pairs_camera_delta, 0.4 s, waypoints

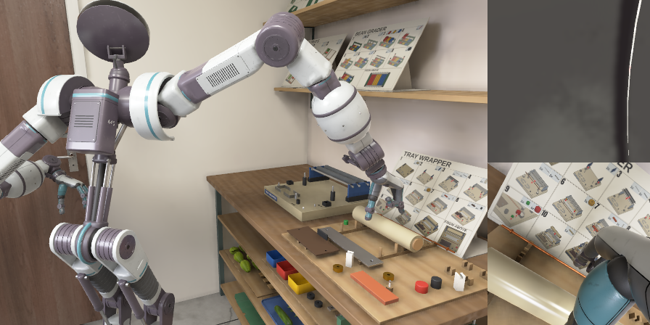R 489 172 1200, 3 97 24, 94 -11 34, 85, tips 21 -13 152, 21 130 153, 8 54 93. L -761 203 1564, 19 96 -20, -98 20 7, 93, tips 21 -1 153, 30 -115 154, 6 -115 154. Base. Camera 1397, -2 -97 -24

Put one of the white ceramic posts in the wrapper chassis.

R: position x=+8 y=-8 z=-27 rotation rx=+0.1 ry=+4.1 rz=+1.0 grip=-17 thumb thumb_x=+0 thumb_y=+15 thumb_z=+2 index index_x=+0 index_y=-9 index_z=+2 middle middle_x=+0 middle_y=+0 middle_z=+0 | L: position x=+0 y=+0 z=+0 grip=-1 thumb thumb_x=+0 thumb_y=+0 thumb_z=+0 index index_x=+0 index_y=+0 index_z=+0 middle middle_x=+0 middle_y=+0 middle_z=+0 | base forward=+0 left=+0 turn_left=+0.0
